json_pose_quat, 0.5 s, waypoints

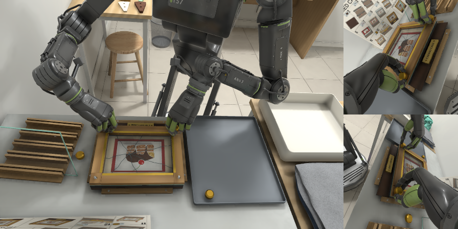R 468 -123 856, -1 0 -100, -19 98 0, 15, tips 16 31 124, 24 61 125, 6 62 124, -10 40 59, -22 40 54. L 366 85 857, 0 -2 -100, -98 20 -1, 15, tips 14 -32 124, 24 -62 125, 5 -63 125, -10 -40 60, -21 -40 54. Base. Camera 828 209 1452, -64 -20 -75, -39 92 9
{"right": {"position": [0.468, -0.123, 0.856], "rotation": [0.004, 0.098, -0.995, 0.000], "gripper": 0.015, "thumb": [0.016, 0.031, 0.124], "index": [0.024, 0.061, 0.125], "middle": [0.006, 0.062, 0.124], "ring": [-0.010, 0.040, 0.059], "little": [-0.022, 0.040, 0.054]}, "left": {"position": [0.366, 0.085, 0.857], "rotation": [0.005, 0.632, -0.775, 0.008], "gripper": 0.015, "thumb": [0.014, -0.032, 0.124], "index": [0.024, -0.062, 0.125], "middle": [0.005, -0.063, 0.125], "ring": [-0.010, -0.040, 0.060], "little": [-0.021, -0.040, 0.054]}, "base": [0.000, 0.000, 0.000]}

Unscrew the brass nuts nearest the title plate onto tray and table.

{"right": {"position": [0.468, -0.123, 0.857], "rotation": [0.007, -0.209, -0.978, 0.003], "gripper": 0.032, "thumb": [0.016, 0.023, 0.124], "index": [0.024, 0.071, 0.125], "middle": [0.007, 0.071, 0.125], "ring": [-0.010, 0.040, 0.062], "little": [-0.021, 0.040, 0.057]}, "left": {"position": [0.366, 0.086, 0.857], "rotation": [0.003, 0.365, -0.931, 0.002], "gripper": 0.031, "thumb": [0.015, -0.024, 0.124], "index": [0.024, -0.071, 0.125], "middle": [0.005, -0.069, 0.125], "ring": [-0.010, -0.040, 0.063], "little": [-0.021, -0.039, 0.058]}}
